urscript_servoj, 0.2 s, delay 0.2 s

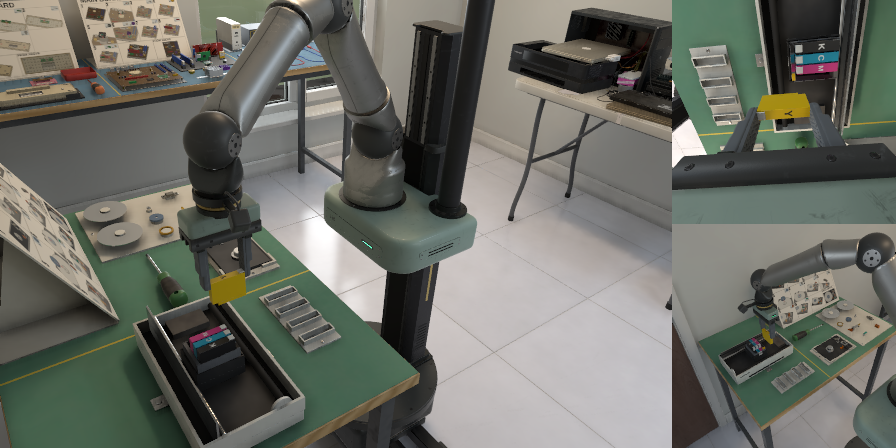R joints -19 31 11 86 -6 64 -58, 541 256 163, 0 0 -100, 100 0 0, 56. Torso joints 457. Camera 805 908 677, -50 -69 -52, -82 57 3
servoj([-0.3354, 0.5365, 0.1945, 1.5069, -0.1069, 1.1120, -1.0193])
rq_move(125)
set_torso([0.457])

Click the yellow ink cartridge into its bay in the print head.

servoj([-0.3431, 0.6867, 0.1865, 1.3146, -0.1271, 1.1492, -1.0301])
rq_move(148)
